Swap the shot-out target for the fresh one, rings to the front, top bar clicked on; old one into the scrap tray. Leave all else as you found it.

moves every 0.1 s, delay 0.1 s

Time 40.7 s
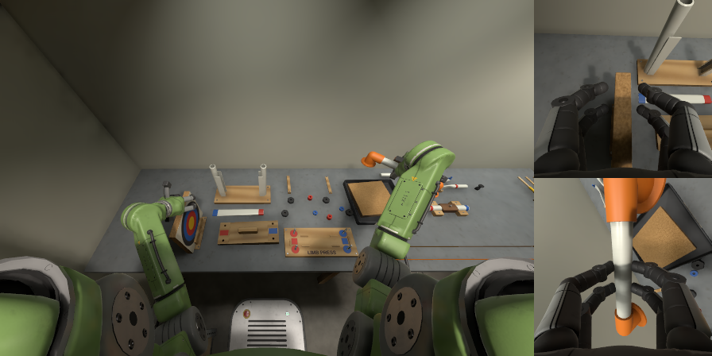C552 R627628363543574552453567443018t518483646i518517645m482517645r482483646e565619272 L413661348500574567600499500040t518528647i518472647m482471646r482529646e450637242 E500552

Lt500495500i500505500m500505500r500495500
Lt500495500i500505500m500504500r500495500
Lt500495500i500505500m500504500r500496500
Lt500495500i500505500m500504500r500496500
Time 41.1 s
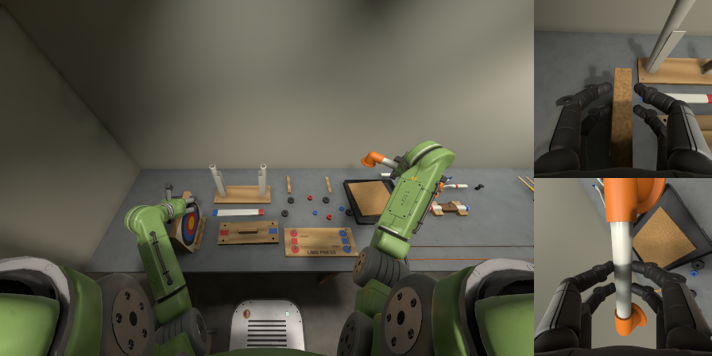C552 R627628363543574552453567443018t518483646i518517645m482517645r482483646e565619272 L413664348500574567600500500029t518522647i518477647m482477646r482523646e450637241 E500552

Lt500495500i500505500m500504500r500496500
Lt500495500i500502500m500504500r500496500
Lt500500499i500500499m500504500r500496500
Lt500501499m500499500r500496500
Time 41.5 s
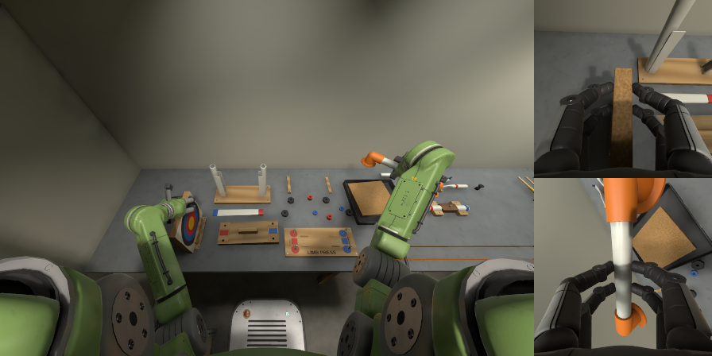C552 R627628363543574552453567443018t518483646i518517645m482517645r482483646e565619272 L413664348500574567600500500021t518518647i518480647m482480647r482519646e450637241 E500552

Lt500497499i500503499m500502500r500499500
Lt500484495i500521493m500519493r500482493
Lt500473487i500537481m500536481r500466481
Lt500467480i500546470m500545470r500456470
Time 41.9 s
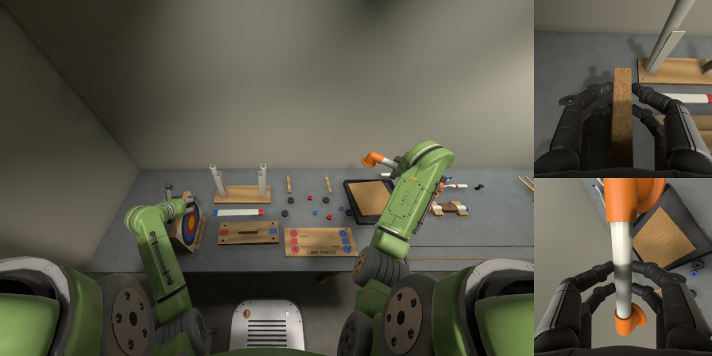C552 R627628363543574552453567443018t518483646i518517645m482517645r482483646e565619272 L413664348500574567600500500020t518517646i518481646m482481647r482517647e450637241 E500552

Lm500543471r500458471
Lt500468481i500545471m500543472r500458472
Lt500469482r500459473
hold
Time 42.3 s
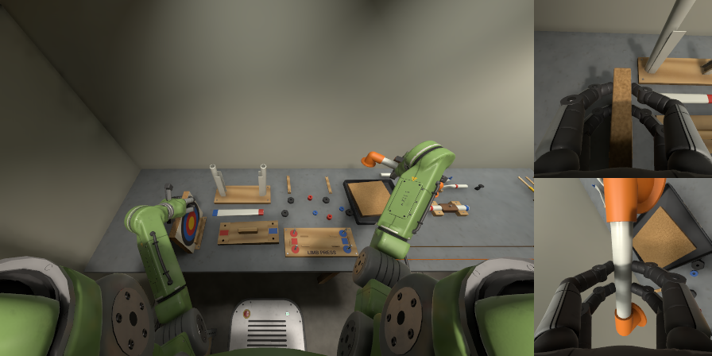C552 R627628363543574552453567443018t518483646i518517645m482517645r482483646e565619272 L413664348500574567600500500017t518515646i518482646m482482646r482515645e450637241 E500552

L500496499
L500491499
L501479499
L502464500500501500500
R499499499 L508456503500506500500
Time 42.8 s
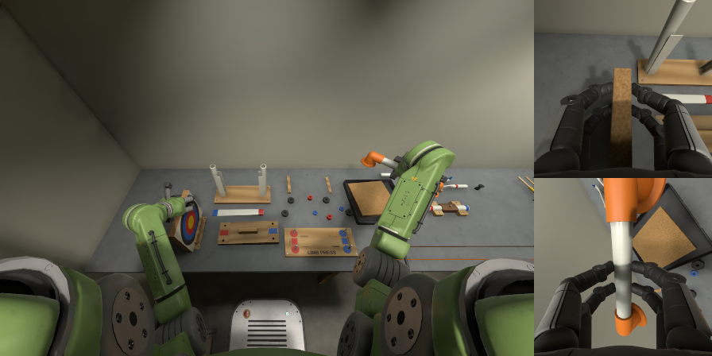C552 R627628363543574552453567443018t518483646i518517645m482517645r482483646e565619272 L414660348500574567600500500017t518515646i518482646m482482646r482515645e450637242 E500552

R497499499500499500500 L517457507500513500500
R488499500500497500500 L527465511500520500500
R475500502500494500500 L534472514500525500500
R462501503500491500500 L537477516499527500500
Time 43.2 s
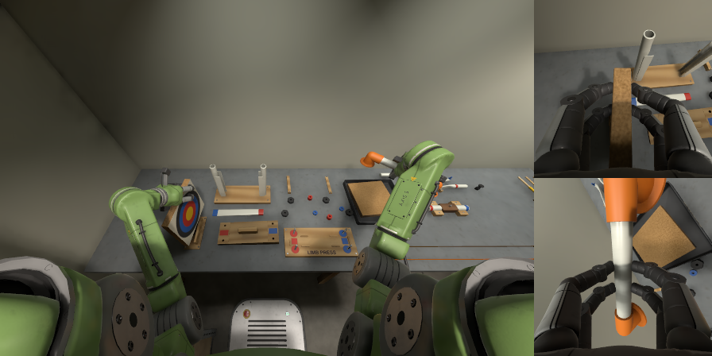C552 R625628363542574553454567442018t518483646i518517645m482517645r482483646e564619272 L420644351510574567599500484017t518515646i518482646m482482646r482515645e446632249 E500552

R453501504500489500500 L538478517499528500500
R449502505500488500500i500451462r500551460 L539477517500529499500e488486535
R448503505500488500500 L539478517500529499500e489486539
R448503505500487500500e492504494 L540477518500529500500e491481540
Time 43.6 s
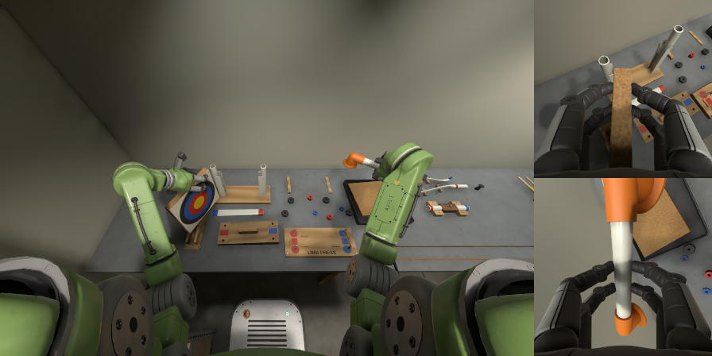C552 R607629365535574558463567436018t518483646i518517645m482517645r482483646e559621268 L437635358534574557586500448017t518515646i518482646m482482646r482515645e442627260 E500552

R448502506500487501500e488503492 L540477518500528500500e495487525
R448502506500487501500 L540477517500528500500
R448503505500488501500 L540478517499529500500
R448502505500488500500 L540476518499529500500
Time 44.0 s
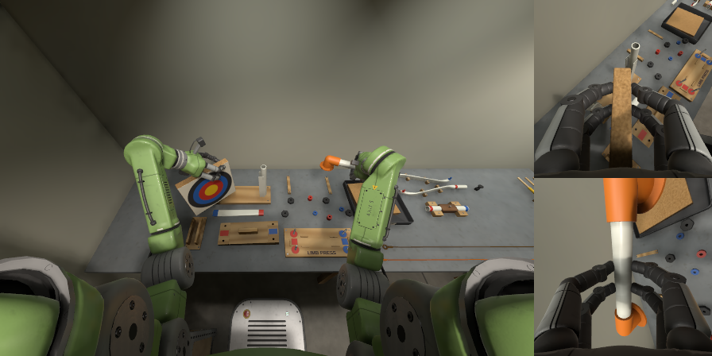C552 R585631368524574563475567431018t518483646i518517645m482517645r482483646e553624264 L454628365554574540559501419017t518515646i518482646m482482646r482515645e439620276 E500552

R448502505500487500500 L540478518500527500500
R448502505500487501500 L539478517500526500500
R449503505500487501500 L537479516500525500500
R451502505500488501500 L530482512500521500500
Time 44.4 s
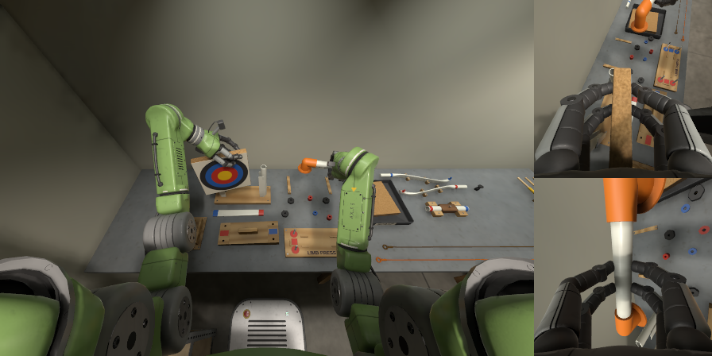C552 R563633371513574566487567427018t518483646i518517645m482517645r482483646e550625263 L471619372565574515522500403017t518515646i518482646m482482646r482515645e441606294 E500552

R453501505500488501500 L520488507501513500500
R462500503500490500500 L510493502501506500500i500545470r500460474
R475500501500494500500 L503496499
R486499499500497500500
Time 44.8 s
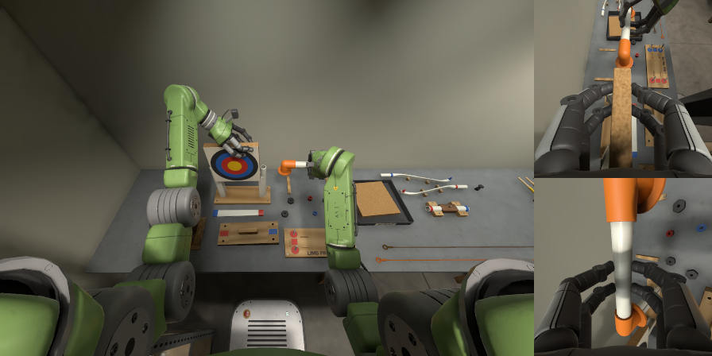C552 R544634373502574567499567426018t518483646i518517645m482517645r482483646e546625263 L480614375567574500501500400017t518515646i518482646m482482646r482515645e444596303 E500552

R495499499
R500499499501499501500
hold
hold
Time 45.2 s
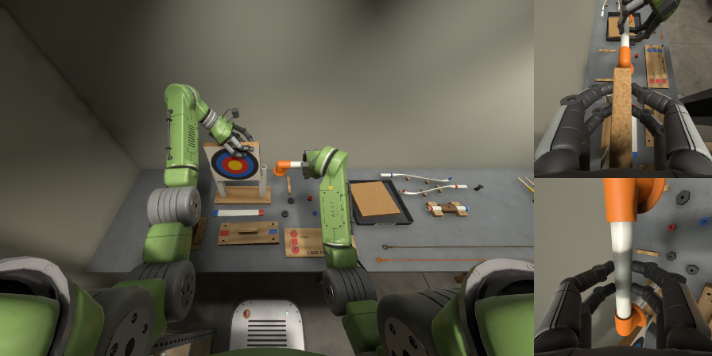C552 R541634374500574567501567426018t518483646i518517645m482517645r482483646e546625264 L480614376567574500501500400017t518515646i518482646m482482646r482515645e444596304 E500552

hold
hold
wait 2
R501499498 L500499497500501501500
R501499498
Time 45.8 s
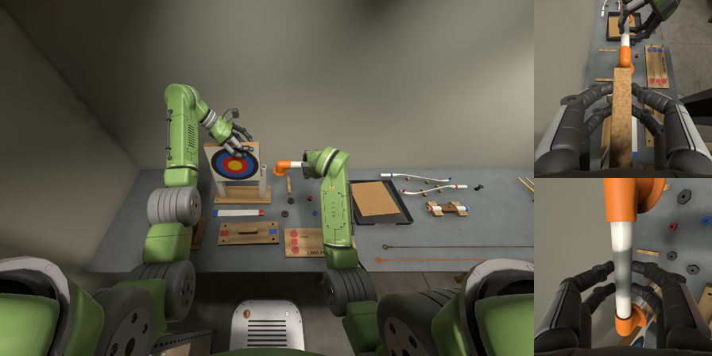C552 R541634374499574567500567426018t518483646i518517645m482517645r482483646e546625264 L480614376567574500501500400017t518515646i518482646m482482646r482515645e444596304 E500552

hold
hold
L500498503
L499499508
L499500516
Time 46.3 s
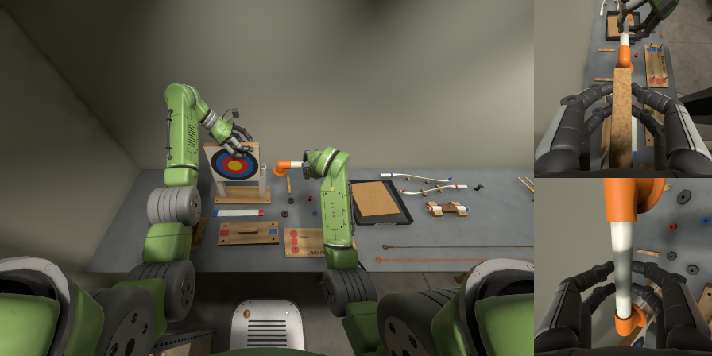C552 R541634374499574567500567426018t518483646i518517645m482517645r482483646e546625264 L480614375567574500500500400017t518515646i518482646m482482646r482515645e444595304 E500552

L499501521501500501500
L500505520
Re500499502 L500511514501499501500e500506512
L500518506
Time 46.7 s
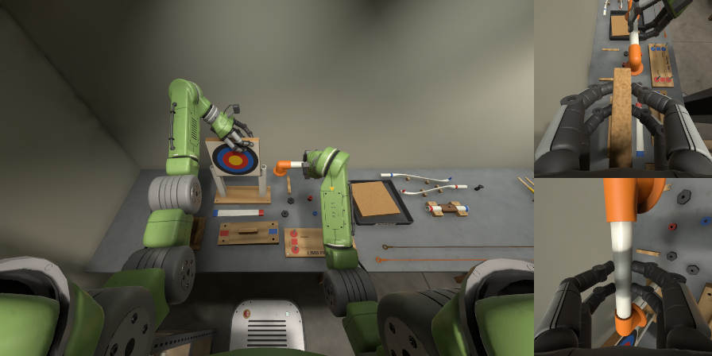C552 R541634374499574567500567426018t518483646i518517645m482517645r482483646e546625264 L480615384567575500499500400017t518515646i518482646m482482646r482515645e444592310 E500552

L500524500
L500535498i500545469r500460475
L500546498
L500553498
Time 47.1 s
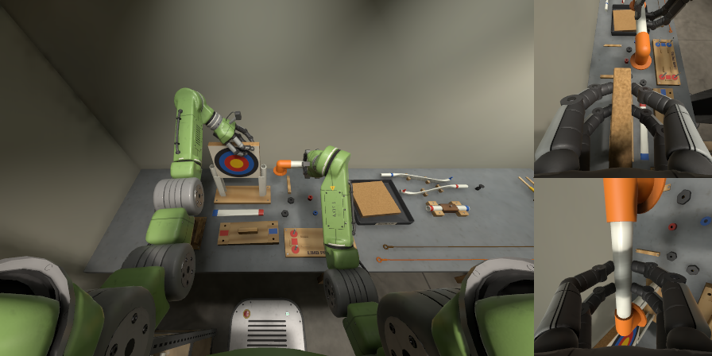C552 R541633373499574567500567426018t518483646i518517645m482517645r482483646e546624264 L480625386566575500500500400017t518515646i518482646m482482646r482515645e444598311 E500552

L500557498
L500556498
L500551498
L500539498
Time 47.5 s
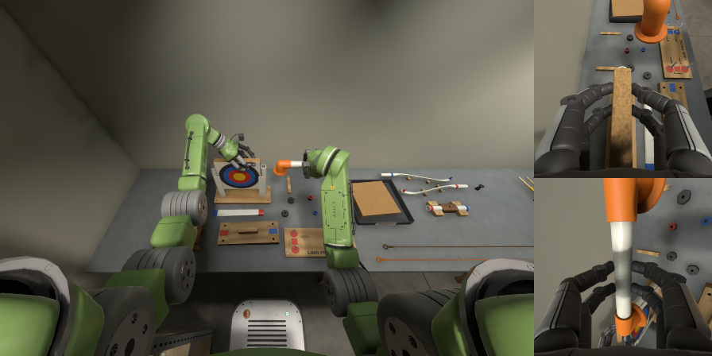C552 R541633374499574567500567426018t518483646i518517645m482517645r482483646e546624264 L480645386567575500500500400017t518515646i518482646m482482646r482515645e444609309 E500552

Rm500451462r500551459 L500525498
L500512498
L500504498
L500500499
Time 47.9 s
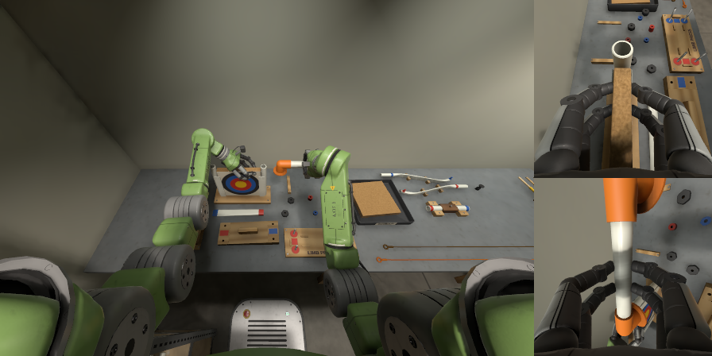C552 R541633373499574567500567426018t518483646i518517645m482517645r482483646e546624264 L480661386567575500500501400017t518515646i518482646m482482646r482515645e444612308 E500552

hold
hold
hold
R498499499 L500500498t500483492i500526488m500525489r500478490
R496499499 L499501498t500499500i500501500m500501500r500499500
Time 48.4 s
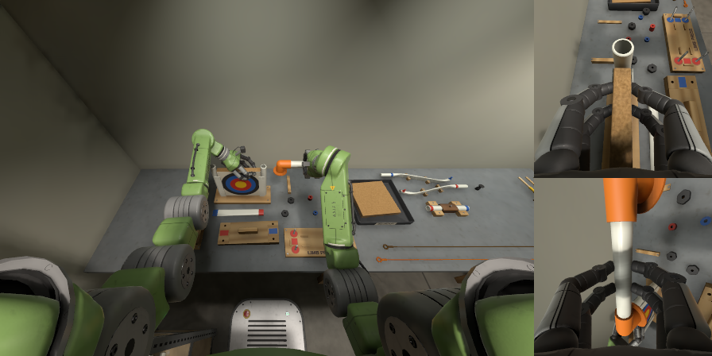C552 R541633374499574567500567426018t518483646i518517645m482517645r482483646e546624264 L480661386566575501500501400017t518515646i518482646m482482646r482515645e444612308 E500552

R492499500 Lt500501500i500499500m500499500r500501500
R489499500 L499499498t500501500i500499500m500499500r500501500
R487499501 L497491498t500502500i500499500m500499500r500501500
R487499501 L493479498t500502500i500499500m500499500r500502500
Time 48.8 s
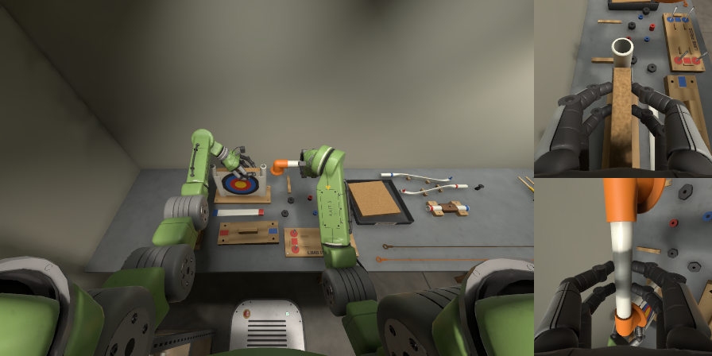C552 R538633374499574567500567426018t518483646i518517645m482517645r482483646e545624265 L479661386566575501500501400022t518517646i518479647m482480647r482518646e444612308 E500552

R486499501 L486463496501499500500t500510500i500492500m500492500r500509500
R484499500500500500500 L479456491500496499500t500514500i500487500m500487500r500516500
R474498501 L469460481500491499500i500489500m500489500r500513500e486506481
R463498504 L460470471500486498500t500507500
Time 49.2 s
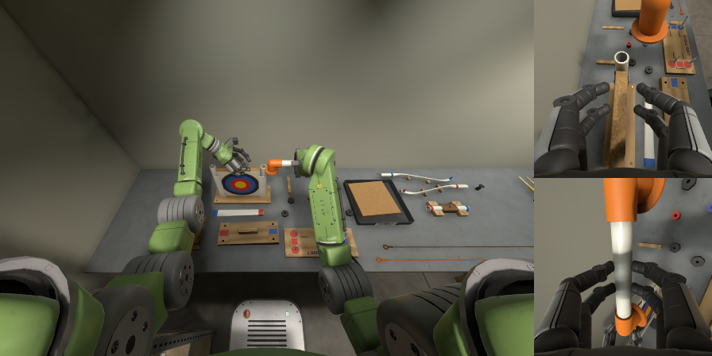C552 R532633375499574567501567426018t518483646i518517645m482517645r482483646e544624265 L474648384566575503503501400037t518526646i518473647m482474647r482525646e441610306 E500552

R450500506 L453478464500482498500i500498500
R441500508 L449482461500479498500
R436500509500500500500 L448485459499479498500
R436500509 L449485459499479497500
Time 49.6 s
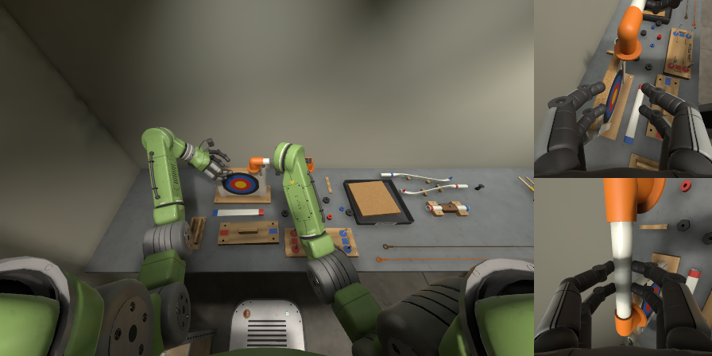C552 R510633379500574567501567426018t518483646i518517645m482517645r482483646e537622272 L453637371564573523531502405050t518533646i518467647m482467647r482533646e436618290 E500552

R436500509 L450485460500479497500
R439501508 L453486462500480498500e495506464
R444501508 L461488468499483499500e496504472
R450503507 L472491476499487499500e499501482
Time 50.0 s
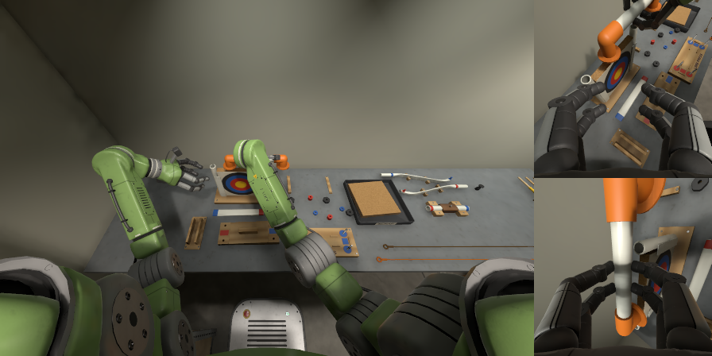C552 R484634383500575567501567425018t518483646i518517645m482517645r482483646e525617280 L433631356557571541557501418050t518533646i518467647m482467647r482533646e433621272 E500552

R459504506 L485494486e498500490
R468505504 L495498494500498500500e498500497
R481503503e488490506 Le499501501
R491501501500500500500e494492503
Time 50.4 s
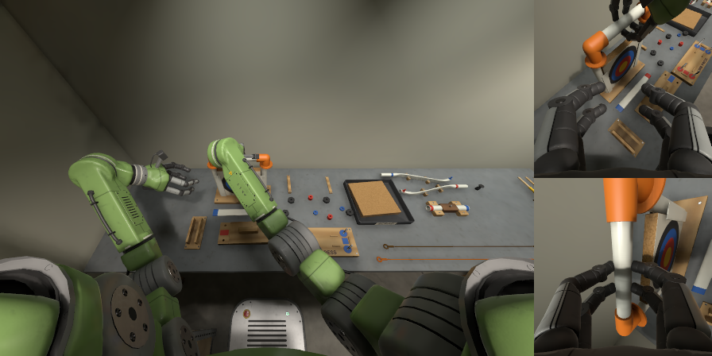C552 R468636385500574567501567426018t518483646i518517645m482517645r482483646e515612286 L427629351554571546564500423050t518533646i518467647m482467647r482533646e433621267 E500552

R497499499 L502498498500500500500
hold
hold
L500499499
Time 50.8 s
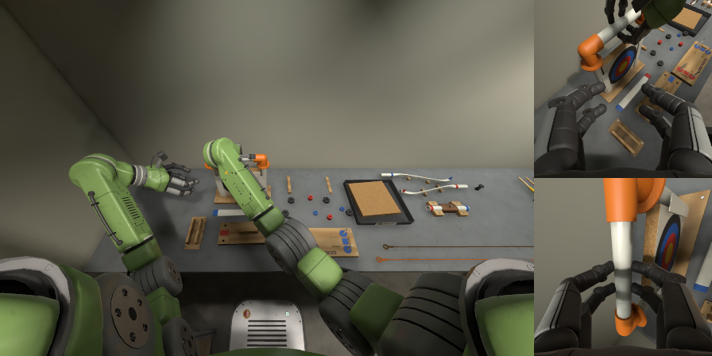C552 R466636386500575567501567425018t518483646i518517645m482517645r482483646e513611286 L428630351554571546564500423050t518533646i518467647m482467647r482533646e433622267 E500552

hold
hold
R502500499 L502499499
R503500499 L503499500
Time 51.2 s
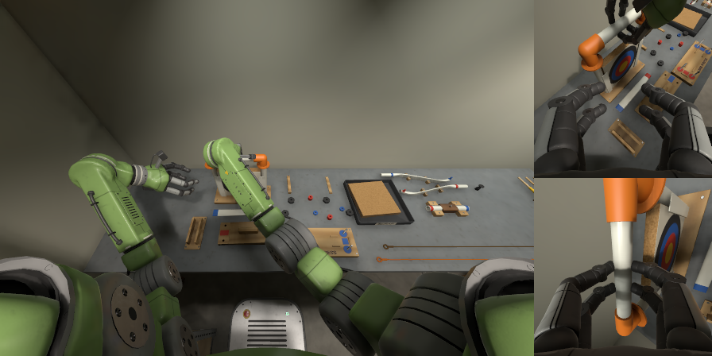C552 R466637386500575567501567425018t518483646i518517645m482517645r482483646e513611286 L427630351554571545564500423050t518533646i518467647m482467647r482533646e433622267 E500552

R503499499
hold
hold
hold
R501501498502500500500
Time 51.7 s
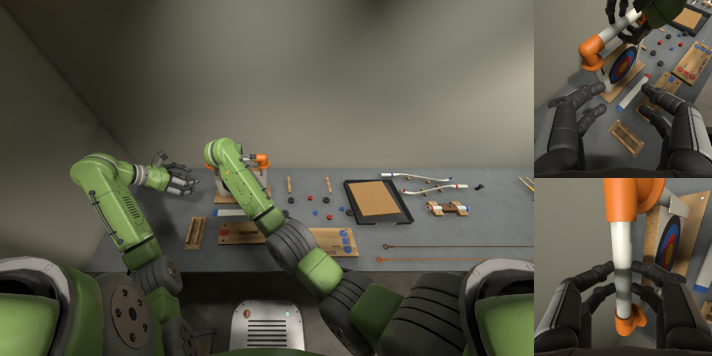C552 R466637386500575567501567425018t518483646i518517645m482517645r482483646e513611286 L428630352554571546564500423050t518533646i518467647m482467647r482533646e433622267 E500552

R502504497505499501500
R502508496505499501500
R502510497
R501513498
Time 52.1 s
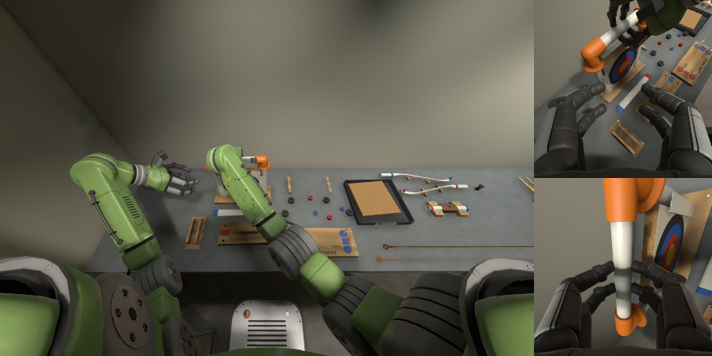C552 R467639385499571570501570429018t518483646i518517645m482517645r482483646e515614284 L428630352554571546564500423050t518533646i518467647m482467647r482533646e433622267 E500552

R501516499501500500500i500451463m500451463r500551458
R501515499
R501511498
R502508498
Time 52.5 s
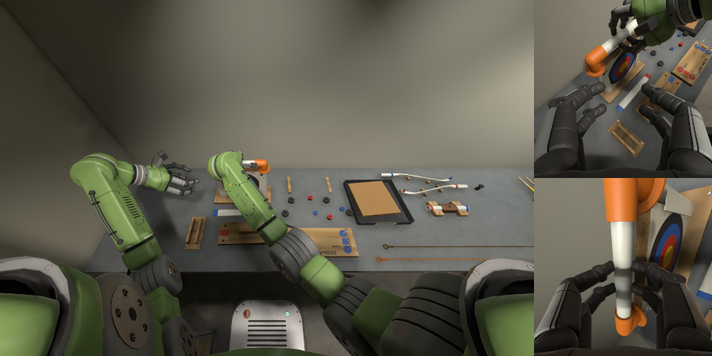C552 R466645385499570571501571430018t518483646i518517645m482517645r482483646e515617283 L428630352554571546564500423050t518533646i518467647m482467647r482533646e433622267 E500552

R502511499 L501499499
R502513499
R502514499
R502515499
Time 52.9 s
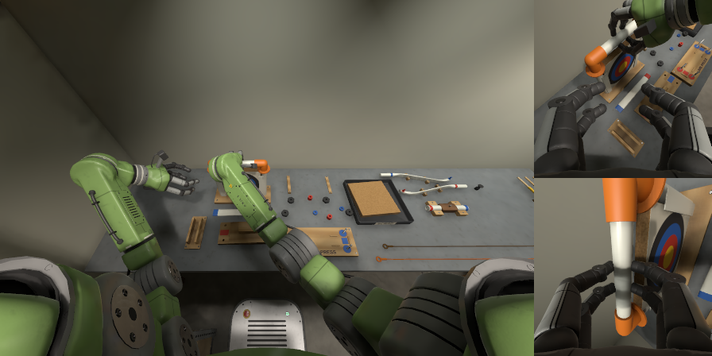C551 R466645386499569572500572431018t518483646i518517644m482517645r482483646e515617284 L427630352554571546564500423050t518533646i518467647m482467647r482533646e432622268 E500552

R502516499t500539474r500551460
R502517499
hold
R502518499
hold
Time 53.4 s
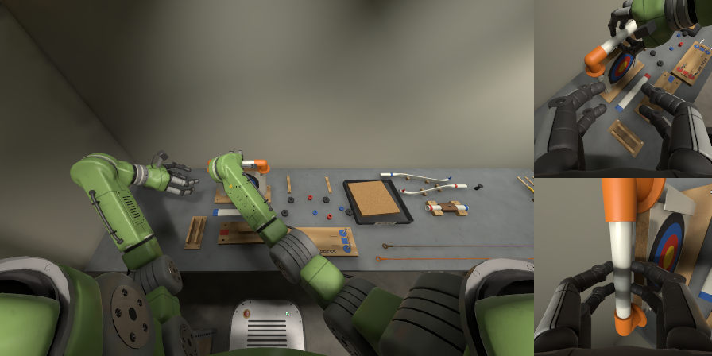C551 R466645387499569573500573431018t519482646i518516644m482516644r482482646e515618284 L427629352554571546564500423050t518533646i518467647m482467647r482533646e432622269 E500552

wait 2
R502516500t500522490i500472486m500472486r500531485
R502514500t500501500i500499500m500499500r500501500
R502509500t500499500i500501500m500501500r500500501
R502505500t500499500i500502500m500502500r500501500
R502501500i500503500m500503500r500501499
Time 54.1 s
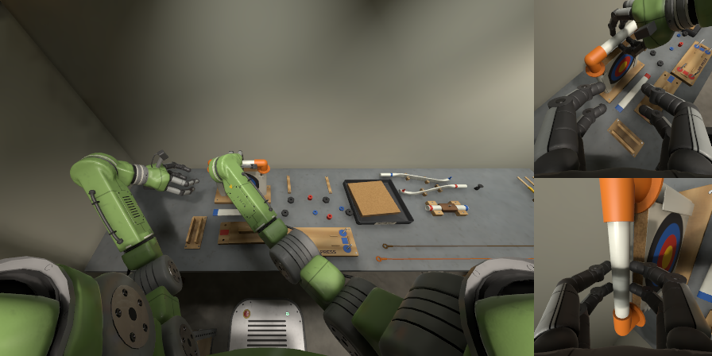C551 R466645386499569572501572431023t519478647i518517644m482517645r482478647e515618284 L427629352554571546564500423050t518533646i518467647m482467647r482533646e432622269 E500552

R502497497t500500499i500503500m500503500r500500499
R502489488t500493499i500511501m500511501r500492499
R503480478t500488500i500513502m500512502r500488500
R509472470t500490501m500511502r500490501
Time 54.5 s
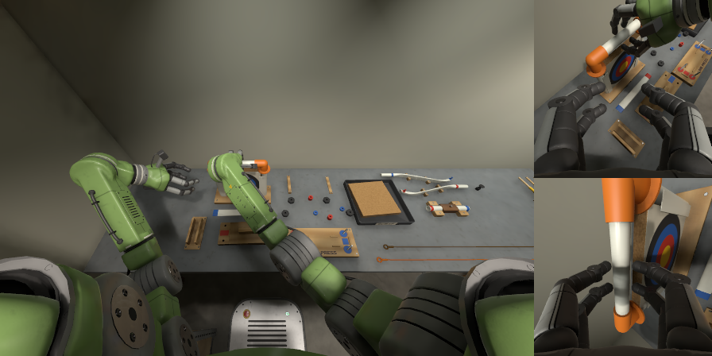C552 R467643382499570571501571430032t519475646i518523645m482523645r482475646e516617281 L428630351554571545564500423050t518533646i518467647m482467647r482533646e433622267 E500552

R518469466t500496501r500495501
R532471467
R544474470r500501500
R552476472m500501500
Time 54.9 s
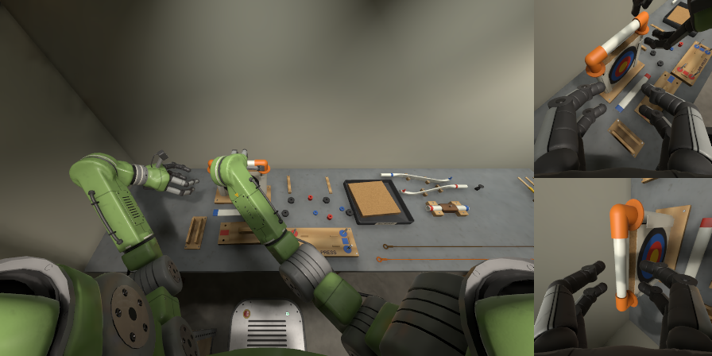C552 R473633371499570571501571430048t519468647i518531646m482531647r482467647e522619274 L428629352554571546564500423050t518533646i518467647m482467647r482533646e433622268 E500552

R552477473
R545480476
R534485481
R520491488
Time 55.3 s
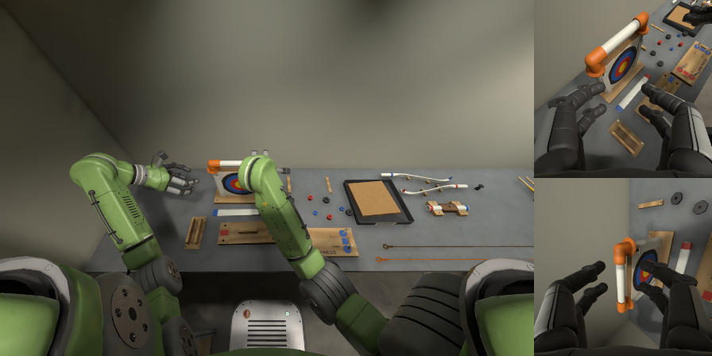C552 R494623360498570571501571430047t519468647i518531646m482532647r482468647e533621264 L427630352554571545564500423050t518533646i518467647m482467647r482533646e432622268 E500552

R510496495
hold
hold
hold
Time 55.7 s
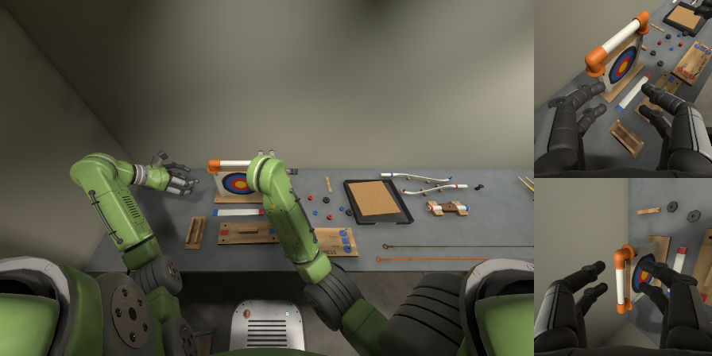C552 R498621358499570571501571430047t519468647i518531646m482532647r482468647e535621262 L427630352554571545564500423050t518533646i518467647m482467647r482533646e433622268 E500552

hold
hold
hold
hold
R501499498
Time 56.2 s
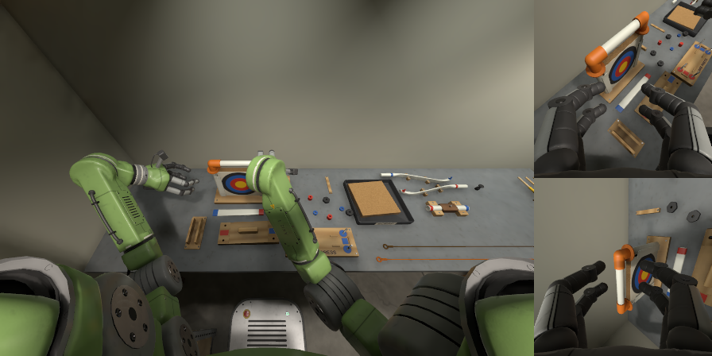C552 R498621358499570571501571430047t519468647i518531646m482532647r482468647e535621262 L427630352554571546564500423050t518533646i518467647m482467647r482533646e432622268 E500552

hold
hold
hold
hold
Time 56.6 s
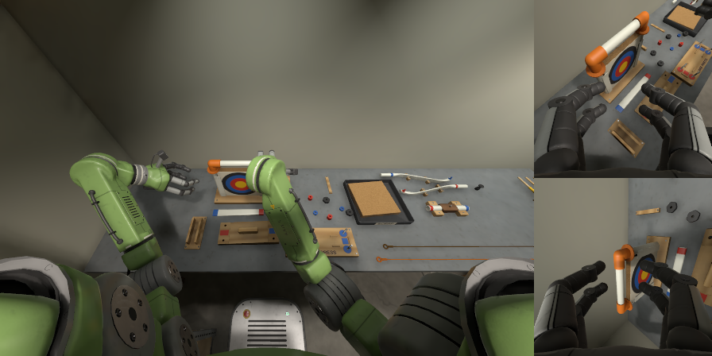C552 R498621358499571571501571429047t519468647i518531646m482532647r482468647e535621262 L427630352554571546564500423050t518533646i518467647m482467647r482533646e433622268 E500552

hold
hold
hold
hold
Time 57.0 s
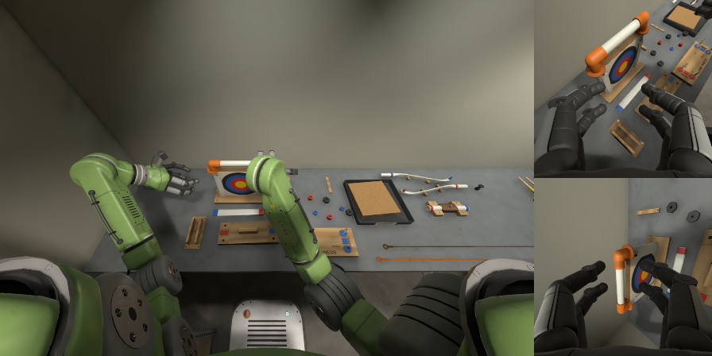C552 R498621358499571571501571429047t519468647i518531646m482532647r482468647e535621262 L427630352554571546564500423050t518533646i518467647m482467647r482533646e433622268 E500552

done
